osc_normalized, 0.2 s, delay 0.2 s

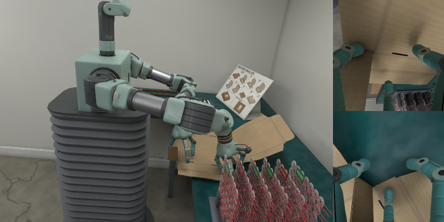R 583 -176 29, 34 -5 -94, -88 -38 -30, 69, tips 0 -43 145, 37 21 146, -37 22 145. L 383 -99 31, 17 -28 -94, 76 65 -5, 91, tips 0 53 147, 47 -28 147, -46 -27 147. Base. Camera 267 -1028 661, 2 91 -41, 100 1 7

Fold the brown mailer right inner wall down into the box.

[0.000, 0.000, 0.000, -0.013, 0.002, 0.014, -0.07, 0.000, 0.000, 0.000, 0.000, 0.000, 0.000, 0.000, 0.000, 0.000, -0.003, -0.006, 0.000, 0.000, 0.006, 0.006, -0.28, 0.000, 0.000, 0.000, 0.000, 0.000, 0.000, 0.000, 0.000, 0.000, 0.000, 0.000, 0.000]
